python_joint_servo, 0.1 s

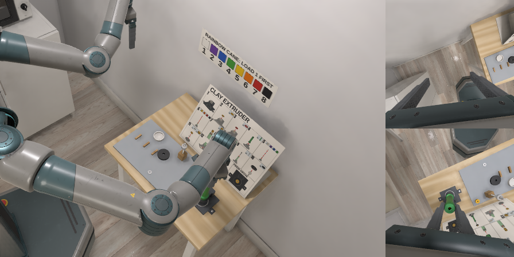R joints 75 50 -84 77 -98 83 46, 678 -424 198, 0 0 -100, 33 95 0, 34. L joints 66 -23 51 87 -64 -116 -50, 675 308 310, 0 0 -100, 0 -100 0, 128. Torso joints 806. Base. Camera 146 -857 1434, 39 44 -81, 85 -51 13
right.servo_j([1.311, 0.872, -1.464, 1.349, -1.719, 1.441, 0.809])
right.gripper.move(0.034)
left.servo_j([1.158, -0.410, 0.888, 1.516, -1.118, -2.017, -0.868])
left.gripper.move(0.128)
torso.move(0.806)
base.move(0.000, 0.000, 0.000)

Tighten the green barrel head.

right.servo_j([1.305, 0.871, -1.455, 1.346, -1.719, 1.443, 0.934])
right.gripper.move(0.024)
